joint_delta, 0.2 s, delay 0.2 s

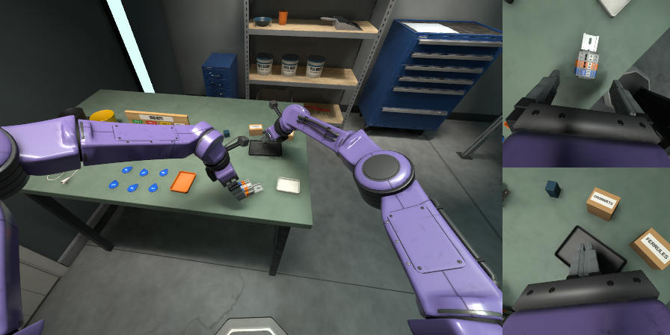R joints 95 8 56 35 -29 -46 162, 775 -78 55, 48 41 -78, 65 -76 0, 3. L joints 120 25 54 98 104 56 -26, 527 38 74, 12 -29 -95, -92 -38 0, 94. Torso joints 662. Camera 130 -2 577, 68 -2 -73, -3 -100 0

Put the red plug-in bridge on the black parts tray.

R483491497483501506488497 L573557512560510561481500
